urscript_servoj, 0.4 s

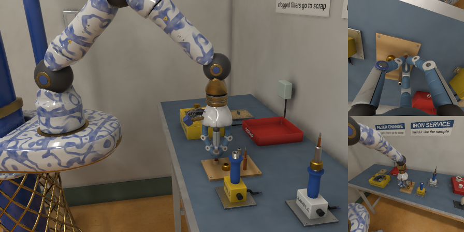R joints 7 40 3 96 -3 44 -92, 551 -41 46, -1 0 -100, 0 100 0, 1, tips 0 -9 147, 8 4 147, -7 4 147. Torso joints 511. Base. Camera 567 -866 474, -15 92 -35, 99 15 -5
servoj([0.1186, 0.6966, 0.0505, 1.6819, -0.0542, 0.7691, -1.6110])
rq_move(253)
set_thumb([0.000, -0.009, 0.147])
set_index([0.008, 0.004, 0.147])
set_middle([-0.007, 0.004, 0.147])
set_torso([0.511])
set_base([0.000, 0.000, 0.0000])

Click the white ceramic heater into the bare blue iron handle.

servoj([0.2084, 0.6350, 0.0593, 1.5581, -0.0499, 0.9539, -1.7016])
rq_move(255)
set_thumb([0.000, -0.006, 0.145])
set_index([0.004, 0.002, 0.144])
set_middle([-0.004, 0.002, 0.144])
set_base([0.000, 0.000, 0.0001])
